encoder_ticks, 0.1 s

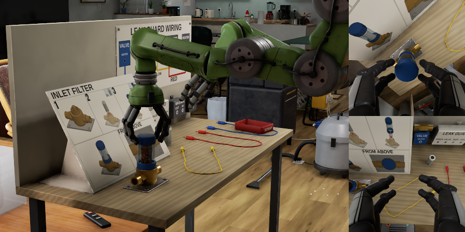R joints -12 -26 85 56 145 97 -111, 595 -111 201, 56 2 -83, 5 -100 1, 51, tips 18 -34 146, 18 34 147, -18 34 147, -18 -33 147. L joints -4 14 71 14 138 123 -169, 599 156 137, 0 -1 -100, -65 -76 1, 52, tips 18 34 147, 18 -34 147, -18 -34 147, -18 34 147. Torso joints 773. Base. Camera -163 1387 511, 47 -86 -21, -88 -48 0
1908,1750,3015,2690,3695,3156,781,51,18,-34,146,18,34,147,-18,34,147,-18,-33,147,1998,2206,2855,2212,3615,3449,126,52,18,34,147,18,-34,147,-18,-34,147,-18,34,147,773,0,0,2048

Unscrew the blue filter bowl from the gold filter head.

1908,1750,3015,2690,3695,3155,781,51,18,-33,147,18,34,147,-18,34,147,-18,-34,147,1998,2207,2854,2212,3615,3449,126,33,18,22,147,18,-23,147,-18,-23,147,-18,23,147,773,0,0,2048
